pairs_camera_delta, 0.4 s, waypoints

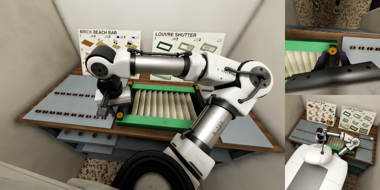R -96 74 402, 0 69 72, -98 13 -12, 38. Base. Camera 1240, 0 -70 -72

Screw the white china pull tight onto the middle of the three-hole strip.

position x=+143 y=-52 z=+18 rotation rx=-0.1 ry=-4.0 rz=-4.3 grip=+4 | base forward=+0 left=+0 turn_left=+0.0
